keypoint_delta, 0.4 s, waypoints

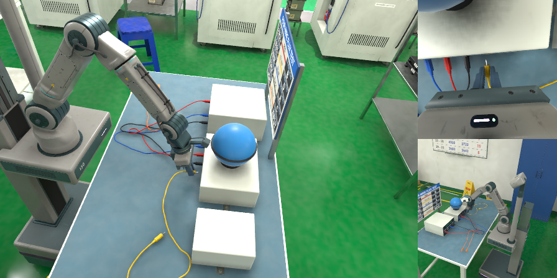R -2 850 684, 27 96 -2, -8 0 -100, 12. Base. Camera 904, 5 71 71, 100 -7 0

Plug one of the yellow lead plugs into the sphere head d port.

R507501500497500487498499510
